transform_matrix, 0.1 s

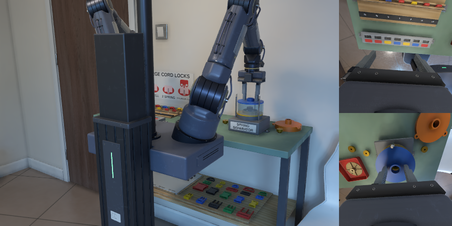R 457 -196 147, 0 0 -100, 1 -100 0, 47. L 332 415 197, 0 0 -100, 0 -100 0, 110. Base. Camera -914 -741 442, 78 57 -24, 58 -81 -2
right matrix: 1.000 0.006 -0.003 0.457 0.006 -1.000 0.001 -0.196 -0.003 -0.001 -1.000 0.147; gripper: 0.047
left matrix: 1.000 0.000 -0.002 0.332 0.000 -1.000 -0.001 0.415 -0.002 0.001 -1.000 0.197; gripper: 0.110
base: 0.000 0.000 0.000

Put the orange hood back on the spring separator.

right matrix: 1.000 0.006 -0.002 0.463 0.006 -1.000 0.002 -0.204 -0.002 -0.002 -1.000 0.176; gripper: 0.044
left matrix: 1.000 0.000 -0.001 0.332 0.000 -1.000 0.000 0.415 -0.001 0.000 -1.000 0.197
